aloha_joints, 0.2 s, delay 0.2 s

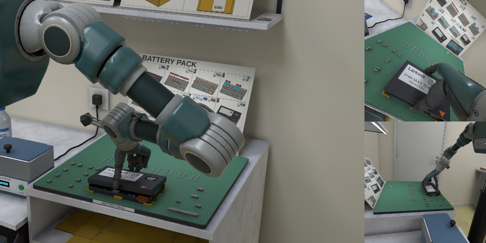R joints 7 59 -55 133 4 -65 73, 344 -136 51, -3 9 -100, 100 3 -3, 96, tips 15 -9 124, 24 105 125, 6 104 125, -10 43 56, -22 42 51. Torso joints 836. Base. Camera -780 -726 677, 88 34 -34, 37 -93 4
[0.119, 1.028, -0.956, 2.317, 0.076, -1.132, 1.272, 1.00, 0.015, -0.009, 0.124, 0.024, 0.105, 0.125, 0.006, 0.104, 0.125, -0.010, 0.043, 0.056, -0.022, 0.042, 0.051, 0.836, 0.000, 0.000, 0.000]

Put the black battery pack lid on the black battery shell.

[0.099, 1.053, -0.943, 2.306, 0.079, -1.076, 1.298, 0.87, 0.016, 0.021, 0.127, 0.023, 0.090, 0.129, 0.006, 0.090, 0.126, -0.011, 0.043, 0.055, -0.022, 0.042, 0.051, 0.836, 0.000, 0.000, 0.000]
